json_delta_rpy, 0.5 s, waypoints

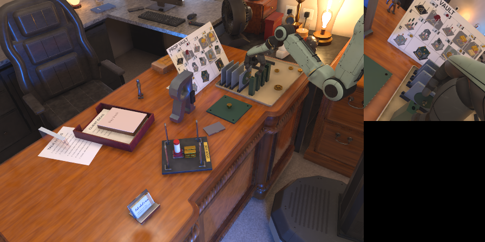R 517 -236 157, 0 0 -100, 96 -29 0, 23, tips 20 27 149, 20 86 150, 8 53 89, -13 49 80. Base. Camera 272 1117 983, 35 -68 -65, -91 -40 -8

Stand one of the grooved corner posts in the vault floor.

{"arm": {"position": {"x": 2.5, "y": 0.1, "z": -42.5}, "grip": 0.19, "thumb": {"thumb_x": 0.1, "thumb_y": 1.5, "thumb_z": 0.0}, "index": {"index_x": -0.2, "index_y": -1.3, "index_z": 0.0}, "middle": {"middle_x": -0.7, "middle_y": -0.2, "middle_z": 0.3}, "ring": {"ring_x": 0.0, "ring_y": -0.1, "ring_z": 0.1}}}
